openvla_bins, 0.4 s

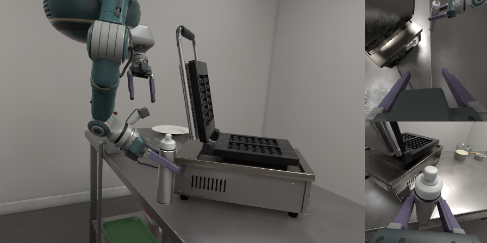R -30 124 824, 77 53 34, 28 20 -94, 45. L -155 -93 1131, 12 94 -31, -82 -8 -57, 79. Camera 433, 7 -98 -18

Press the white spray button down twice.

194 143 88 123 180 138 114 128 128 128 128 128 128 253
